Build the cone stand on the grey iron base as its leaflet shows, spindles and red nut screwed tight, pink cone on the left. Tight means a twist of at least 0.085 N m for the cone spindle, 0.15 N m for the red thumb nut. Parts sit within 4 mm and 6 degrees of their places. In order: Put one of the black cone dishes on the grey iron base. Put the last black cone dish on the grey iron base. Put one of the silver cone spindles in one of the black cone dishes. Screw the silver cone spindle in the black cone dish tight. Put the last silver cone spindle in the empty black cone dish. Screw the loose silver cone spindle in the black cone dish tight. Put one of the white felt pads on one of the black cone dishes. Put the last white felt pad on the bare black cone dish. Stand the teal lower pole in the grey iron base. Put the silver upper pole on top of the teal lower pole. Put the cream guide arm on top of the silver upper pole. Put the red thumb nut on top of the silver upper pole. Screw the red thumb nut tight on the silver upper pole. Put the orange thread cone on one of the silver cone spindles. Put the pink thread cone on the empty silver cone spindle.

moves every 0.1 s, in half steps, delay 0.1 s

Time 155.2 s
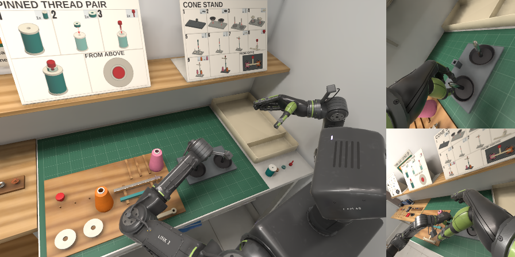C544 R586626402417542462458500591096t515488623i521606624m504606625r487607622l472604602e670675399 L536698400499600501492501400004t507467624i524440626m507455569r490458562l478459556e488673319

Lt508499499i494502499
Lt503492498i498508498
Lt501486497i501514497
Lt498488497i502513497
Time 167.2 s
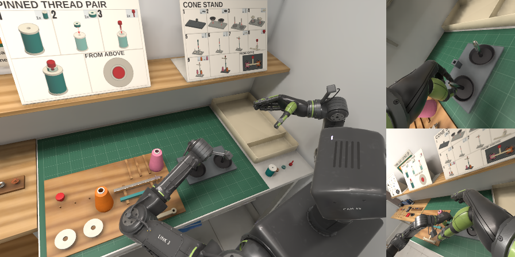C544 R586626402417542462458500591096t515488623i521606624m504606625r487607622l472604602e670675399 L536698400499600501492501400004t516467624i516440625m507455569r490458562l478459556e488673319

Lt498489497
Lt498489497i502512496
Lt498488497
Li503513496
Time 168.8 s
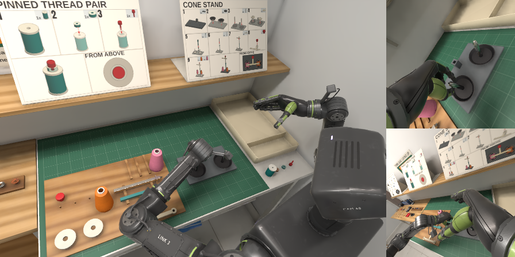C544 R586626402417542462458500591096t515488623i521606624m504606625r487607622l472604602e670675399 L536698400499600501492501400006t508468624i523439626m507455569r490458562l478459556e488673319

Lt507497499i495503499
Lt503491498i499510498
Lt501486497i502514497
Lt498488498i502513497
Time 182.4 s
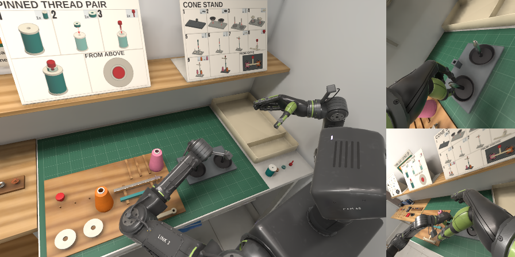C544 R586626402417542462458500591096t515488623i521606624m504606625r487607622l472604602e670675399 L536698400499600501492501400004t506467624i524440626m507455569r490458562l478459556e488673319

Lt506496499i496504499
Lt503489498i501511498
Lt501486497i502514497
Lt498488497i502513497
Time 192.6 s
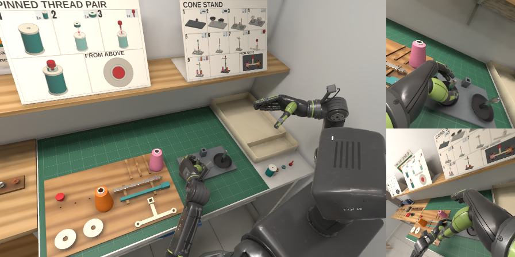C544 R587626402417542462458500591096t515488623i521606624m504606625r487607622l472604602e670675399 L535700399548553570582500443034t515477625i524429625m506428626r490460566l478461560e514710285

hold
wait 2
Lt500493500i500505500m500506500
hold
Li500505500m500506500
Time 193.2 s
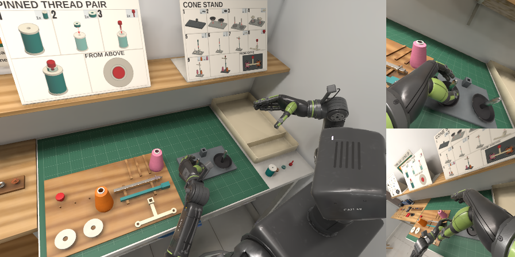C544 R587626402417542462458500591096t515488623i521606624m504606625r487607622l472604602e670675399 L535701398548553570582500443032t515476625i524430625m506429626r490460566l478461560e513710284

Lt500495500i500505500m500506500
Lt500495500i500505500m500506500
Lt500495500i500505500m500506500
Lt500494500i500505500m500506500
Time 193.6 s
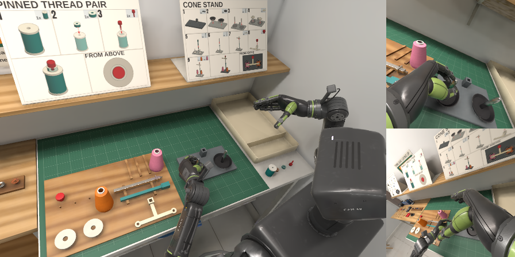C544 R587626402417542462458500591096t515488623i521606624m504606625r487607622l472604602e670675399 L535701398548553570582500443016t515468625i524437625m506438626r490460566l478461560e513710284

Lt500494500i500505500m500506500
Lt500499499i500505500m500501499
Lt500491497i499503499m500505497
Lt502478491i498509496m499511494r500500497l501500498
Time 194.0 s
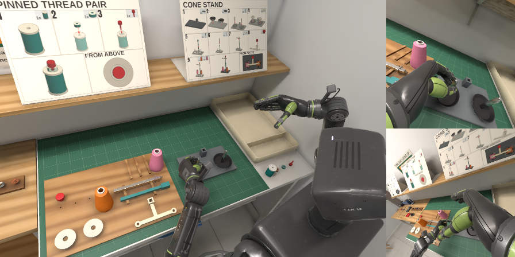C544 R586626402417542462458500591096t515488623i521606624m504606625r487607622l472604602e670675399 L535701398548553570582500443010t515466625i524441626m506441626r490460566l478461560e513710284

Lt504466484i497515493m499516491
Lt504464482i497516493m499517491r500500497l501500497
Lr500500497l501500497
Lt504466483r500500497
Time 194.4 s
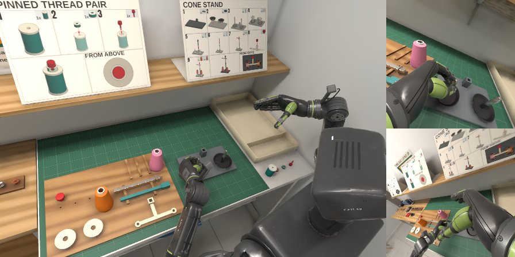C544 R587626402417542462458500591096t515488623i521606624m504606625r487607622l472604602e670675399 L535701398548553570582500443006t516464624i524442625m509443625r490460563l479461557e513710284

Lt504469485i497514494m495515493r500500497l500500498
Lt502475490i497511496m495512495r500500497l500500498
L500496500501508498500t503475490l500500498
L497500501500522500500r500499497l500499498
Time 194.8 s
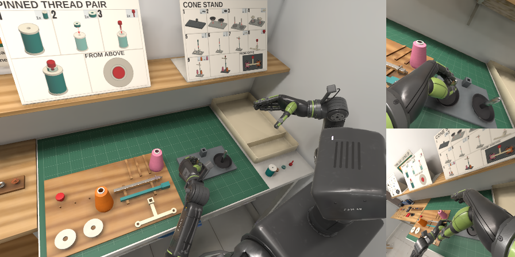C544 R587626402417542462458500591096t515488623i521606624m504606625r487607622l472604602e670675399 L535700398549553569582500442007t515464624i523441625m505442625r490460559l479461554e513710285

L496500502500530500500l500499498
L496500502500534500500
L499502502500536500500e428452501
L499502502500534500500t503473488i499513495r499499499l500499499
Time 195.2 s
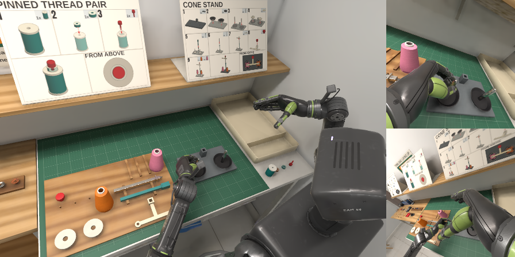C544 R586626401417542462458500591096t515488623i521606624m504606625r487607622l472604602e670675399 L535700399563553556566500425007t516464625i523441625m505443625r490459557l479460552e502704284

L499502502498534499500t503470486i498514494m500513494
L501502503498534499500t503467484i498516494m500515493r500499499l500499499
L502502501498534499500t503465482i497516493m500515492r500498499
L502502501500536500500
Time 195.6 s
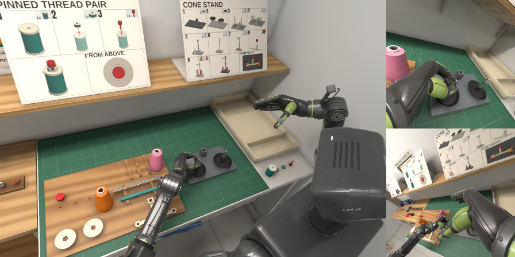C544 R586626401417542462458500591096t515488623i521606624m504606625r487607622l472604602e670675399 L534701399575553538545500411006t517464625i524442625m507443625r490458556l478459551e488692287

L503500502500536500500m498516492
L503500502498534499500
L503498502498534499500
L504498500500536500500
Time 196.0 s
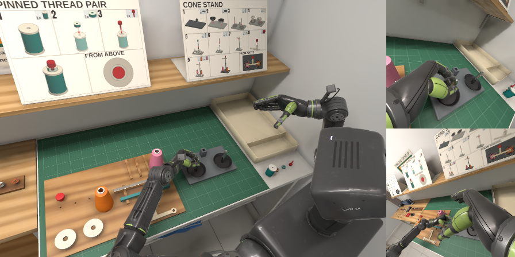C544 R586626402417542462458500591096t515488623i521606624m504606625r487607622l472604602e670675399 L534701400583553518521500402007t518464625i524442625m509443625r490457556l478458551e482683292

L506498502500536500500
L506498502500536500500
L506498499501528498500
L507498497501514498500
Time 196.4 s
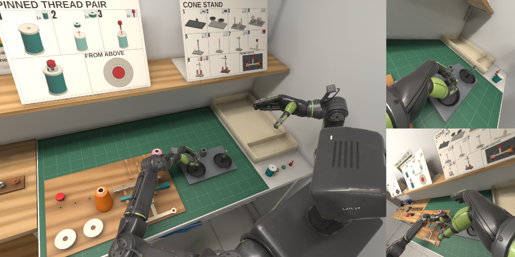C544 R586626402417542462458500591096t515488623i521606624m504606625r487607622l472604602e670675399 L534701400584553497496500400007t518465625i524442625m509443625r490457556l478458551e484682301

L506498494500506500500
hold
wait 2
L499498497500500500500t500464482i497514494m496515493
hold
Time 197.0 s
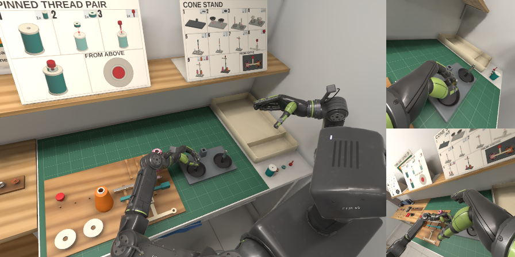C544 R586626402417542462458500591096t515488623i521606624m504606625r487607622l472604602e670675399 L534701400584553494493501400007t518465625i524442625m509443625r490457556l478458551e485682304

hold
L499500497
Li499515494m500514494
L498498499500500500500
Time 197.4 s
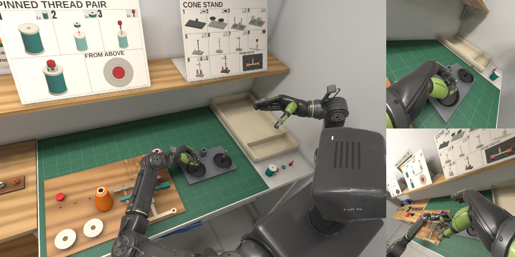C544 R587626402417542462458500591096t515488623i521606624m504606625r487607622l472604602e670675399 L534700400584553495493501400006t516465625i522442625m506444625r490457556l478458551e485682304

hold
Li497513495m498514493
hold
Lt499470486i497511496m498511494
Lt499488496i500504498m500504498
Lt500501500i501499500m501499500
Lt501503500i501497500m501497500
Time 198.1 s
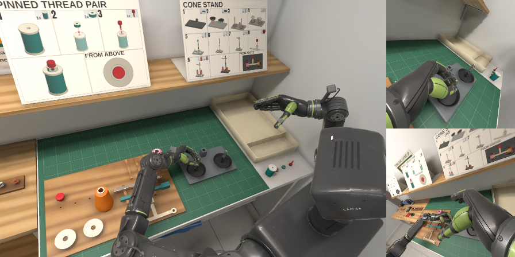C544 R586626402417542462458500591096t515488623i521606624m504606625r487607622l472604602e670675399 L534700400584554495494501400007t517465625i524442625m507444625r490457556l478458551e485682304

Lt500504499i500495500m501494500
Lt499514499i500484500m501483500r500501502l500501501
Lt498515499m499483500r500502506l501502505
Lt498510500i499491501m498489501r500502504l500501504
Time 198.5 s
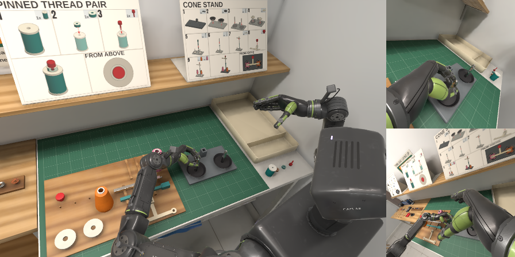C544 R586626402417542462458500591096t515488623i521606624m504606625r487607622l472604602e670675399 L534700400584553495493501400021t517472624i525435625m508437625r490457556l478459551e485682304

Lt499503500r500501507l500501503
Lm499500500r500501505l501502503
Lr500501505
Lr500500502l501501502
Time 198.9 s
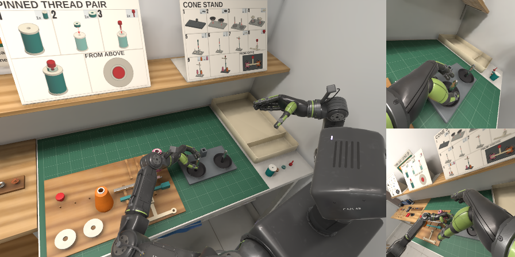C544 R586626402417542462458500591096t515488623i521606624m504606625r487607622l472604602e670675399 L534700400584553495493501400041t515481624i524426626m506425626r490459564l478461556e485682304

Lr500500501l500500501
hold
Ll500499501
R501498498 Lt500501500i500498500m500498500
R511492505 L498490496l500499501
R523488512500498500500 L494482494498502499500
R538494522499498502500 L489474495498498499500l500500501
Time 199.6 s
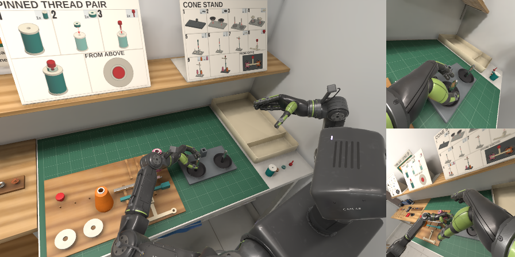C544 R587626402417542462458500591096t515488623i521606624m504606625r487607622l472604602e670675399 L534700400584553495493501400042t515482624i524425626m506424625r490460566l479461559e485682304

R550502533499498502500 L483470496500490500500
R550504533500500500500 L479464496501480498500
R545502527501502498500 L474460495500474496500
R535500520 L469458492503470492500
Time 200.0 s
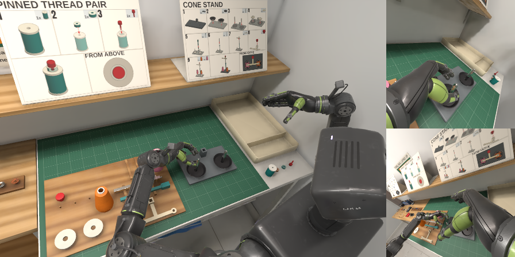C544 R598626409417541461457500590096t515488623i521606624m504606625r487607622l472604602e672678395 L530693400585553501501500400043t515482624i524424626m506424625r490460566l478461560e482680301

R524498515501502498500 L467456493505468489500
R512498508 L465458492506466487500
L465460492506466487500
L464466489506466487500e483484453
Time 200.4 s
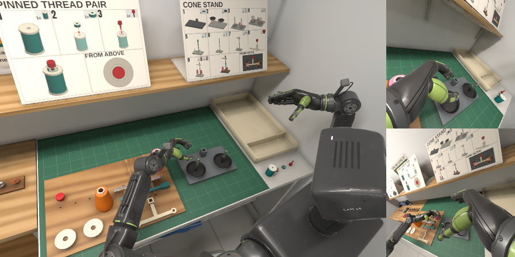C544 R603626413417542463459500591096t515488623i521606624m504606625r487607622l472604602e673679394 L523684400586546523525502403043t515482624i524424626m506424625r490460566l478461560e478678291

L463468488509466487500
L461470487509468487500
L462472485510468488500
L463474483510468488500
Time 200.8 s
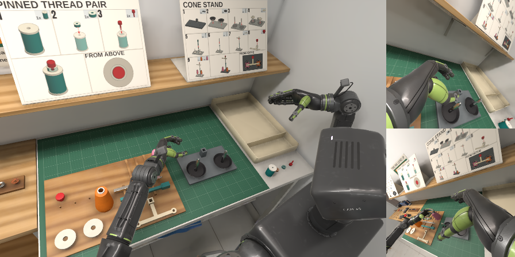C544 R603626413417542463459500591096t515488623i521606624m504606625r487607622l472604602e673679394 L514676399580536547549504413043t515482624i524424626m506424625r490460566l478461560e475675281

L463474483513468487500
L461476482512466489500
L461480480512466489500
L459480476513466491500
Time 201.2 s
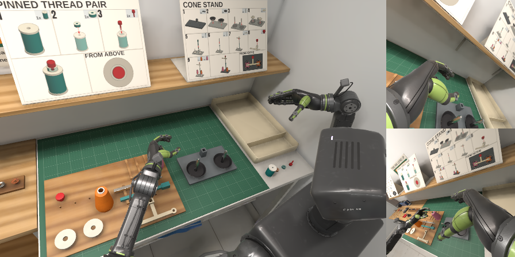C544 R603626413417542463459500591096t515488623i521606624m504606625r487607622l472604602e673679394 L506671396569524569569506428043t515482624i524424626m506424625r490460566l478461560e480683273

L458482473512464493500
L458484468513464494500
L458486466513464494500
L457488463509464497500
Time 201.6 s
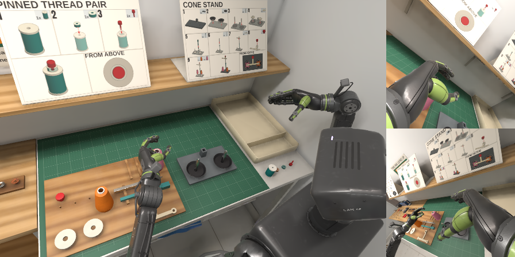C544 R603626413417542463459500591096t515488623i521606624m504606625r487607622l472604602e673679394 L496667391549513586586508450043t515482624i524424626m506424625r490460566l478461560e492696269

L458490458508464498500
L457492453506464499500
L456492450503464499500
L455494445499462502500
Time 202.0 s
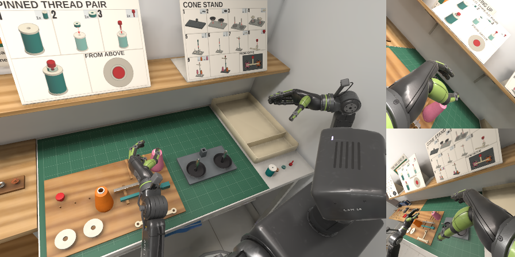C544 R603626413417542463459500591096t515488623i521606624m504606625r487607622l472604602e673679394 L485664382524507597597509475043t515482624i524424626m506424625r490460566l478461560e507707267

L455498440494462501500e545520496
L458502440490466501500
L459504438484468502500
L461508439479470499500
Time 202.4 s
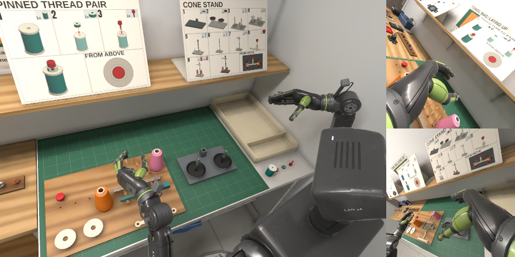C544 R603626413417542463459500591096t515488623i521606624m504606625r487607622l472604602e673679394 L474663369497511599600510502043t515482624i524424626m506424625r490460566l478461560e516711266

L462510440476472496500
L459516435470482495500e467480467
L453524432467496493500e447462435
L452530431468506491500e449452417
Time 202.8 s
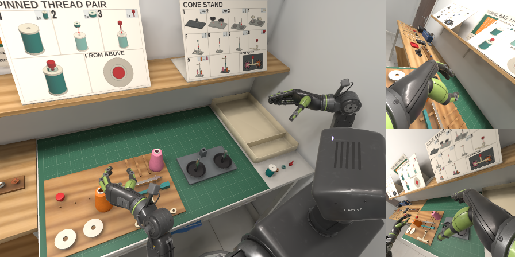C544 R604626413417542463459500591096t515488623i521606624m504606625r487607622l472604602e673679394 L465666355478528593597510520043t515482624i524424626m506424625r490460566l478461560e514709261

L456532436468512491500e457444412
L460534441466514490500
L463538447466514490500
L464544453467514493500
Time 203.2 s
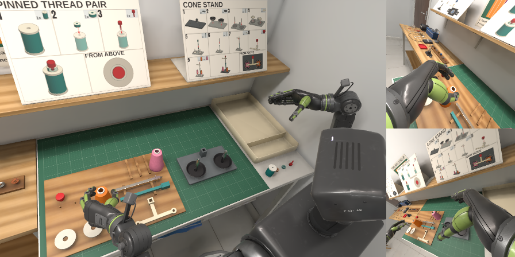C544 R603626413417542463459500591096t515488623i521606624m504606625r487607622l472604602e673679394 L455675340487552584599507510043t515482624i524424626m506424625r490460566l478461560e505697243

R500498500 L466550457467514493500
L468560461467514493500
L471568467468512494500
L478564479474510495500e488472482
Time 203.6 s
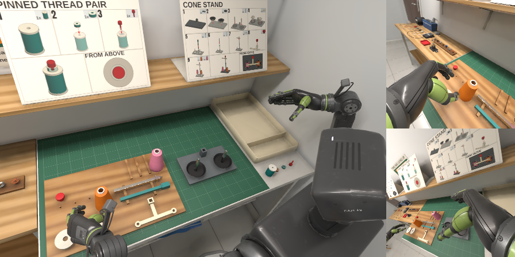C544 R603626413417542463459500591096t515488623i521606624m504606625r487607622l472604602e673679394 L448687330500572569600503498043t515482624i524424626m506424625r490460566l478461560e501687232

L485556490482508498500
L492544497488504500500
L499532502493502500500
L501516503
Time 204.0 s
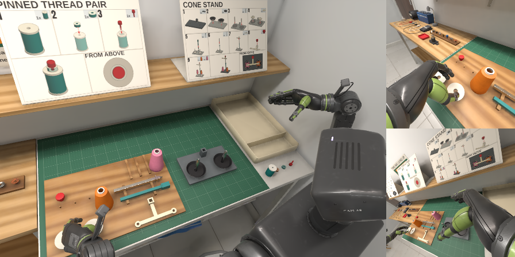C544 R603626413417542463459500591096t515488623i521606624m504606625r487607622l472604602e673679394 L445700327505582558600500491043t515482624i524424626m506424625r490460566l478461560e499683230

hold
L500500500
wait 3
L502498501
R501500503
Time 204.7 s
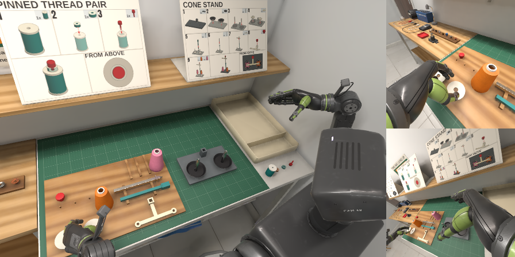C544 R603626413417542463459500591096t515488623i521606624m504606625r487607622l472604602e673679394 L445702327505582556600500491043t515482624i524424626m506424625r490460566l478461560e499684231

L502500501
hold
hold
hold
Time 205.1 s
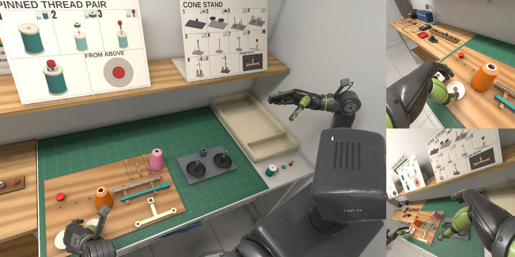C544 R603626413417542463459500591096t515488623i521606624m504606625r487607622l472604602e673679394 L445703327505582556600500491043t515482624i524424626m506424625r490460566l478461560e499684231

L500498500t500501500i500499500
Lt499507501i498492501m499510495
Lt499517501i495481501m499522482
Lt500525500i493475499m499530464
Lt500523498i494480497m500522460
Li498489497m501510471
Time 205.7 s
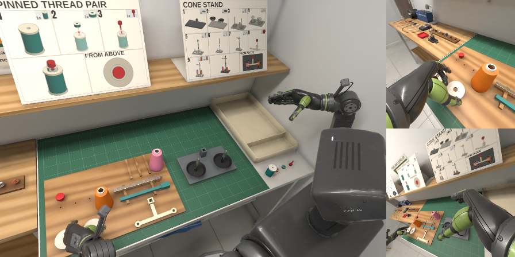C544 R603626413417542463459500591096t515488623i521606624m504606625r487607622l472604602e673679394 L445703327505582556600500491061t515503625i518401626m505452597r490460566l478461560e499684231

Li498496498m501501486
Lm501500494
hold
hold
hold
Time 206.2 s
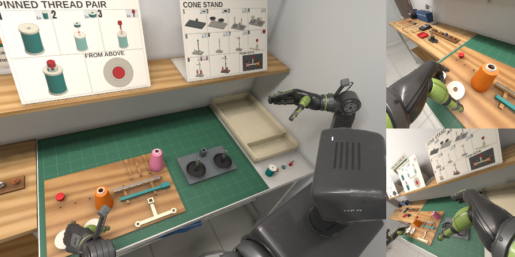C544 R603626413417542463459500591096t515488623i521606624m504606625r487607622l472604602e673679394 L445703327505582556600500491069t515512623i515399625m506457575r490460566l478461560e499684231

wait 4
L501514506502500501500t500493501i499503500
L502528508t501486503i500508502m500500499r500500499l500500499
L501520506t500494501i500502500r499500500l501500500
L501506503t500487502i500507501m500500498r500500499l501500499
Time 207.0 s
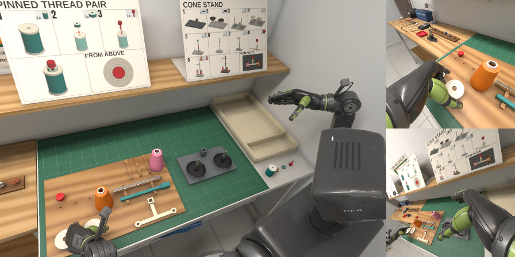C544 R603626413417542463459500591096t515488623i521606624m504606625r487607622l472604602e673679394 L445706328505582557600500491056t515503625i515407627m506457574r490460566l478461559e500686231

Lt500503499i500494498m500500501r500500501l500500501
Lt500492501i500501500m500500499r500500499l500500499
L500500500t500489501i500504501m500500498r500500498
L501510503502500501500t500493501i500502500m500500498r500500499
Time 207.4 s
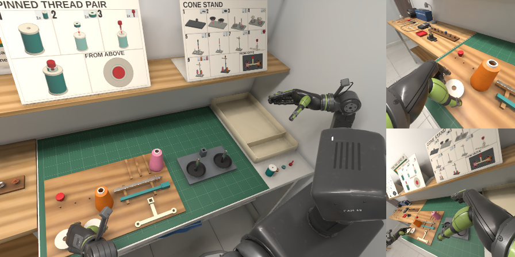C544 R603626413417542463459500591096t515488623i521606624m504606625r487607622l472604602e673679394 L445707328505582557600500491049t515498626i515411628m506457573r490460565l479461559e501686232

L500520504t500507500i500491498m500500501
L501524503t500517498i500484497r500500502l500500501
L502522504t500515498i500486497m500500502
L501518503
